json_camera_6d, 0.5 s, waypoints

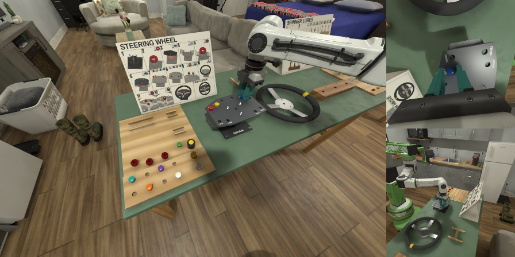R 217 -143 556, 0 63 78, 39 72 -58, 29. Base. Camera 446, 0 -63 -78
{"arm": {"position": [0.217, -0.143, 0.556], "rotation": [0.921, -0.302, 0.244, 0.389, 0.717, -0.578], "gripper": 0.029}, "base": [0.000, 0.000, 0.000]}

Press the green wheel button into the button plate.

{"arm": {"position": [0.163, -0.133, 0.508], "rotation": [0.921, -0.303, 0.243, 0.388, 0.719, -0.577], "gripper": 0.034}, "base": [0.000, 0.000, 0.000]}
